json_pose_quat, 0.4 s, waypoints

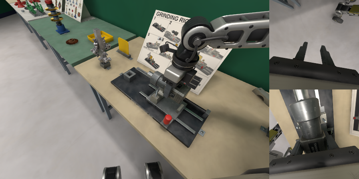R 371 -173 119, 1 1 -100, 64 -77 0, 56. L 360 410 259, 0 0 -100, -98 -18 0, 40. Base. Head -5 50. Camera 117 -7 439, 64 -6 -77, -9 -100 0
{"right": {"position": [0.371, -0.173, 0.119], "rotation": [0.004, -0.940, -0.342, -0.007], "gripper": 0.056}, "left": {"position": [0.360, 0.410, 0.259], "rotation": [0.002, 0.767, -0.642, 0.000], "gripper": 0.040}, "base": [0.000, 0.000, 0.000], "head": [-0.093, 0.872]}

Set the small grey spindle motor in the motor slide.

{"right": {"position": [0.371, -0.172, 0.086], "rotation": [0.005, -0.940, -0.342, -0.009], "gripper": 0.046}, "head": [-0.090, 0.872]}
